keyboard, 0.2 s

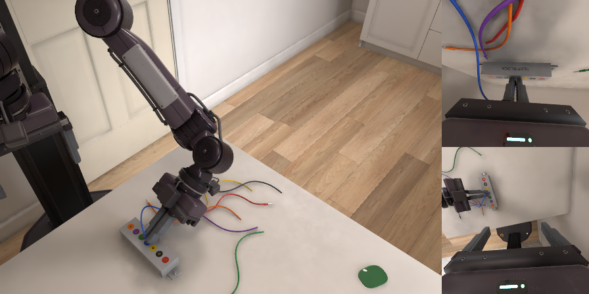R -299 437 405, 0 100 0, -78 0 -62, 110. L -152 653 425, -62 61 -49, 62 -1 -79, 4. Camera 697, -1 69 72, 100 1 0

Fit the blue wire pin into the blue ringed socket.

L> a1 s1 z15
